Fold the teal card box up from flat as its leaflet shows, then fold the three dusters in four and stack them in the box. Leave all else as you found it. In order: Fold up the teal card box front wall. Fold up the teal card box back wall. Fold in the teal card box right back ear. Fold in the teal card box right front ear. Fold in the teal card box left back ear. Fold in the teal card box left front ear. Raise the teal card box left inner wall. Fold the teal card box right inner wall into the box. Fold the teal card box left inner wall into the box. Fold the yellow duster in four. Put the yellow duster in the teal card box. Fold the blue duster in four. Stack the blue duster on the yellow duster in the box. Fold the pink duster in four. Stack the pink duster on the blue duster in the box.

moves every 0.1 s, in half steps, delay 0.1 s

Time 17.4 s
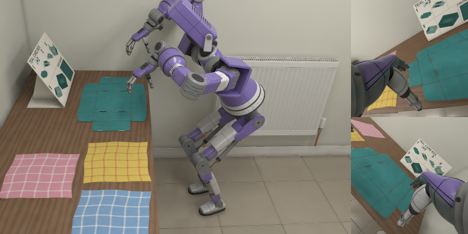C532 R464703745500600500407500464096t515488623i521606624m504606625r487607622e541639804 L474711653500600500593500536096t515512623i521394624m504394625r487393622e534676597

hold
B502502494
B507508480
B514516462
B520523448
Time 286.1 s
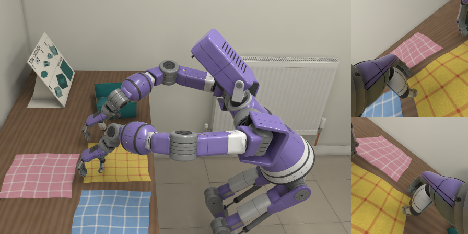C532 R428747590498600500400498491043t515517624i521576625m504576625r487577622e507686645 L435748537498600500600502510044t515483624i521424626m504424625r488424621e521681499

R500534500499500502500 L499526502e499514502
R500516500 L498514499502500501500
hold
L500500500
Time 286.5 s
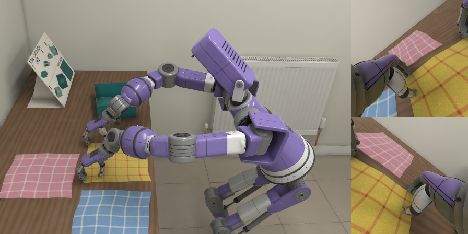C532 R428751590498600499400498491043t515517624i521576625m504576625r487577622e507688645 L435751537498600500600502509044t515483624i521424626m504424625r488424621e521684499

R500500500
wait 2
R500502500
R500504500 L500504500
R500506500 L500506500
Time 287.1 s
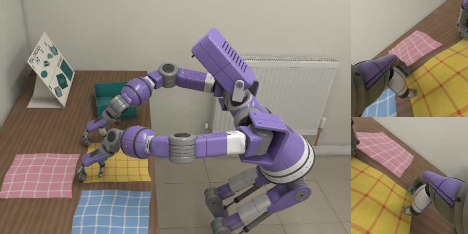C532 R429752590498600499400498491043t515517624i521576625m504576625r487577622e507688645 L435751537498600500600502509044t515483624i521424626m504424625r488424621e521684499

R500506500 L500508500
R500506500 L500508500
R500506500 L500508500
R500506500 L500508500
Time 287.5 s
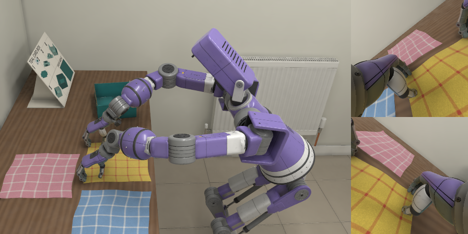C532 R429753590498600499400497491043t515518624i521576625m504576625r487577622e507689645 L435753537497600500600503509044t515483624i521424626m504424625r488424621e521684499

R500508500
Rt500500501
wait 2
R497510500502500501500t500505500i500496500m500495500r500494500 Lt500495500i500506500m500505500r500504500
R497508500 L498510499
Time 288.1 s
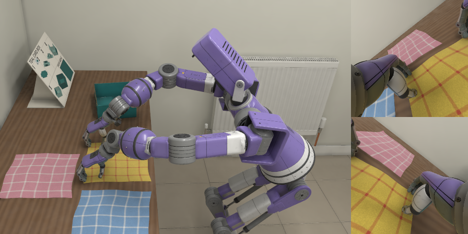C532 R429753590498600499400498491043t515518625i521576625m504576625r487577622e507689645 L435753537498600500600502509044t515482624i521424626m504424625r488424621e521685499

Rr500494500 Li500506500m500505500r500504500
Rt500505500i500496501m500496501r500494500 Lt500495500i500507500m500505500r500504500
Rt500505500m500496501r500494500 L500508497i500507500m500505500r500504500
R499508502t500505500i500496500m500495500r500494500 Lt501495500i500507499m500505500r500504500
